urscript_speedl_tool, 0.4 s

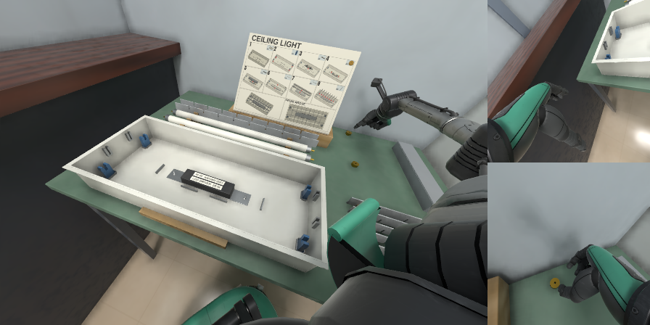R 568 359 633, -18 91 37, 90 0 44, 23, tips 15 20 124, 15 74 125, 6 43 74, -10 40 66, -22 39 60. L -443 286 93, 0 100 0, 52 0 -85, 96, tips 15 12 123, 21 -106 124, 4 -106 125, -13 -107 122, -28 -104 102. Base. Head -32 37. Camera 427, 7 72 70, 100 -9 0

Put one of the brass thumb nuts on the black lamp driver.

speedl(in_tool([-0.005, -0.012, 0.071, 0.01, 0.00, -0.01]), a=5) # right
rq_move(194) # right
set_thumb([0.000, 0.000, 0.000]) # right
set_index([0.000, 0.000, 0.000]) # right
set_middle([0.000, 0.000, 0.000]) # right
set_ring([0.000, 0.000, 0.000]) # right
set_little([0.000, 0.000, 0.000]) # right
speedl(in_tool([0.000, 0.000, 0.000, 0.00, 0.00, 0.00]), a=5) # left
rq_move(0) # left
set_thumb([0.000, 0.000, 0.000]) # left
set_index([0.000, 0.000, 0.000]) # left
set_middle([0.000, 0.000, 0.000]) # left
set_ring([0.000, 0.000, 0.000]) # left
set_little([0.000, 0.000, 0.000]) # left
set_base([0.000, 0.000, 0.000])
set_head([0.00, 0.00])
